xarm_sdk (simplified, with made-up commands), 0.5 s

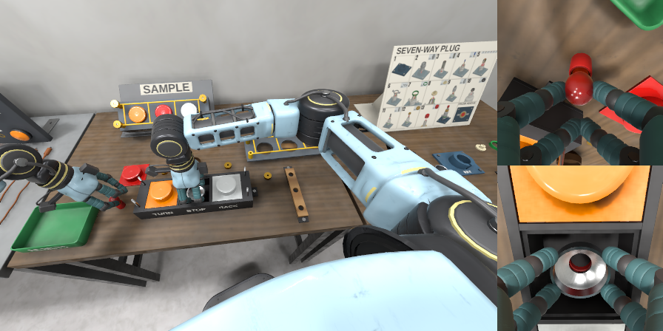R 427 5 47, 0 0 -100, 95 -30 0, 36, tips 18 -26 130, 19 26 131, -19 27 130, -19 -26 130. L 502 210 54, 6 -34 -94, 95 31 -6, 16, tips 19 15 130, 19 -17 130, -19 -4 131, -19 5 131. Base. Camera 122 -29 529, 54 -25 -80, -41 -91 0
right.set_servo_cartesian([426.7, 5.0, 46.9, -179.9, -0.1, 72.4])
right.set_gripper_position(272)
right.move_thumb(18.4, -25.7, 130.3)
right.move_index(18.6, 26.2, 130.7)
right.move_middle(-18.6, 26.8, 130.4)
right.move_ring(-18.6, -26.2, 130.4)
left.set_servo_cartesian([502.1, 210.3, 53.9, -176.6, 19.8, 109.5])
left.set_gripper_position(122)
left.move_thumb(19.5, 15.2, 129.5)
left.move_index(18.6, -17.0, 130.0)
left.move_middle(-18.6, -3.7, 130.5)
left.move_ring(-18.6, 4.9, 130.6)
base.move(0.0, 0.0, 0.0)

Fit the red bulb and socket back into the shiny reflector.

right.set_servo_cartesian([427.0, 4.1, 45.0, -180.0, -0.3, 72.3])
right.set_gripper_position(160)
right.move_thumb(18.5, -21.3, 129.9)
right.move_index(18.6, 17.3, 128.6)
right.move_middle(-18.6, 18.2, 128.6)
right.move_ring(-18.6, -17.4, 128.5)
left.set_servo_cartesian([502.0, 210.4, 53.9, -176.6, 19.8, 109.6])
left.set_gripper_position(11)
left.move_thumb(19.1, -18.4, 109.0)
left.move_index(17.6, 32.4, 80.3)
left.move_middle(-18.6, 42.3, 76.8)
left.move_ring(-18.6, -41.5, 77.3)
base.move(-0.1, -0.1, 0.0)
